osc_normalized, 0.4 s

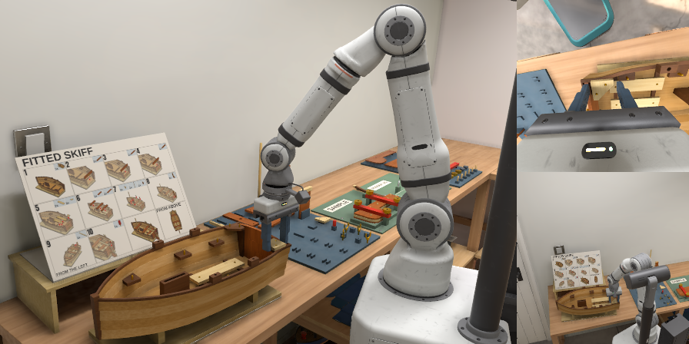R 392 20 159, -1 -2 -100, 41 91 -2, 50. Camera 46 1097 698, 33 -89 -30, -93 -36 4

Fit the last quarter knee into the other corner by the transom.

[0.000, -0.115, 0.148, -0.004, -0.001, -0.108, 0.08]
